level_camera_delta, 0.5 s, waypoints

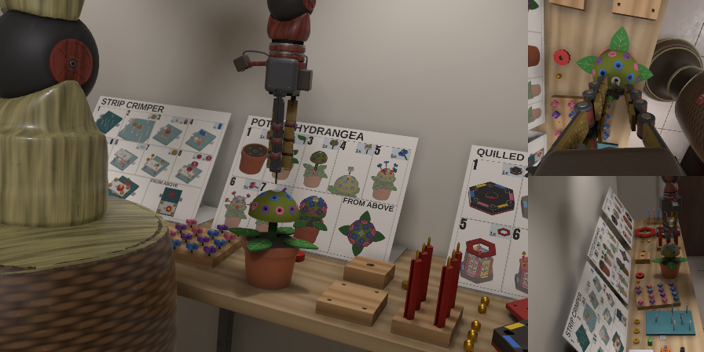R 40 180 1075, 1 100 -1, -22 -1 -97, 23. Base. Camera 412, 2 19 98, 100 -8 0

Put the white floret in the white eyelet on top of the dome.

R502514499500500500498 B500500500
